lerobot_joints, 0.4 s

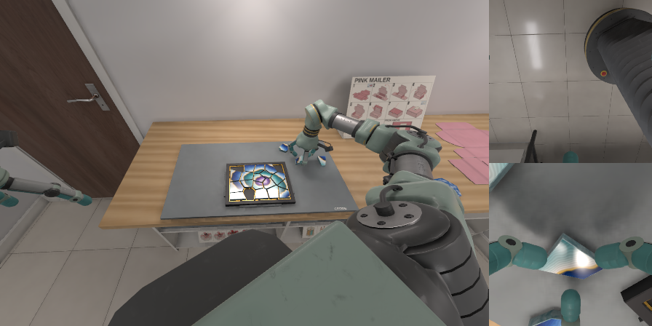R joints 39 71 -45 85 -136 101 77, 424 -544 33, 0 0 -100, 18 98 0, 44, tips 0 -30 133, 26 15 133, -26 15 133. L joints 106 49 -81 120 -116 129 -62, 395 220 316, 0 0 -100, 0 -100 0, 142, tips 0 82 147, 71 -41 147, -71 -41 147. Torso joints 428. Base. Head -31 48. Camera 93 -42 611, 57 -34 -75, -51 -86 0
{"right_j1.pos": 38.9, "right_j2.pos": 71.0, "right_j3.pos": -45.3, "right_j4.pos": 84.9, "right_j5.pos": -135.8, "right_j6.pos": 101.2, "right_j7.pos": 77.5, "right_grip.pos": 31, "right_thumb_x.pos": 0.0, "right_thumb_y.pos": -29.9, "right_thumb_z.pos": 132.5, "right_index_x.pos": 26.4, "right_index_y.pos": 15.4, "right_index_z.pos": 132.9, "right_middle_x.pos": -25.6, "right_middle_y.pos": 15.0, "right_middle_z.pos": 132.5, "left_j1.pos": 106.5, "left_j2.pos": 48.9, "left_j3.pos": -80.8, "left_j4.pos": 119.9, "left_j5.pos": -115.7, "left_j6.pos": 128.9, "left_j7.pos": -61.9, "left_grip.pos": 100, "left_thumb_x.pos": 0.0, "left_thumb_y.pos": 82.0, "left_thumb_z.pos": 146.6, "left_index_x.pos": 71.1, "left_index_y.pos": -41.1, "left_index_z.pos": 146.5, "left_middle_x.pos": -71.1, "left_middle_y.pos": -41.0, "left_middle_z.pos": 146.5, "t1.pos": 427.8, "forward.pos": 0.0, "left.pos": 0.0, "turn_left.pos": 0.0, "pan.pos": -30.9, "tilt.pos": 48.1}

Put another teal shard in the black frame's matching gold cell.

{"right_j1.pos": 37.4, "right_j2.pos": 70.0, "right_j3.pos": -45.1, "right_j4.pos": 83.7, "right_j5.pos": -135.8, "right_j6.pos": 99.2, "right_j7.pos": 78.5, "right_grip.pos": 31, "right_thumb_x.pos": 0.0, "right_thumb_y.pos": -30.0, "right_thumb_z.pos": 132.5, "right_index_x.pos": 26.6, "right_index_y.pos": 15.3, "right_index_z.pos": 133.2, "right_middle_x.pos": -25.5, "right_middle_y.pos": 15.1, "right_middle_z.pos": 132.4, "left_j1.pos": 106.5, "left_j2.pos": 48.9, "left_j3.pos": -80.8, "left_j4.pos": 119.9, "left_j5.pos": -115.7, "left_j6.pos": 129.0, "left_j7.pos": -61.9, "left_grip.pos": 100, "left_thumb_x.pos": 0.0, "left_thumb_y.pos": 82.0, "left_thumb_z.pos": 146.6, "left_index_x.pos": 71.1, "left_index_y.pos": -41.1, "left_index_z.pos": 146.5, "left_middle_x.pos": -71.1, "left_middle_y.pos": -41.0, "left_middle_z.pos": 146.5, "t1.pos": 427.8, "forward.pos": 0.0, "left.pos": 0.0, "turn_left.pos": 0.0, "pan.pos": -30.7, "tilt.pos": 48.0}
